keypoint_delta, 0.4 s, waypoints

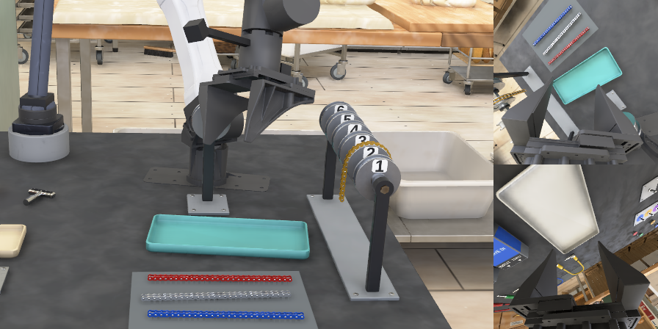R -697 374 1016, 25 91 -34, 94 -31 -13, 75. L -10 337 1014, -6 89 -46, -68 30 67, 75. Camera 489, 2 35 94, 100 -4 0

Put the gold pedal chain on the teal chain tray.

L500500498508500499495503505
